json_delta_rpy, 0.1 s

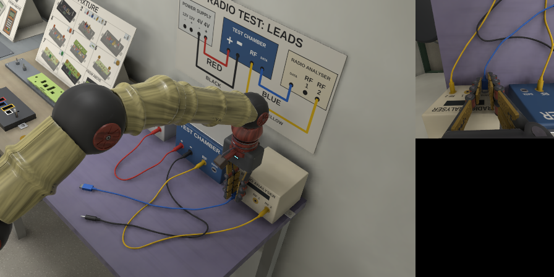R 746 -35 55, 1 0 -100, -5 100 0, 16. Camera 100 -492 918, 56 50 -66, 72 -69 9

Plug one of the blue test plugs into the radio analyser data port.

{"arm": {"position": {"x": 2.0, "y": -0.6, "z": 0.1}, "grip": 0.00}}
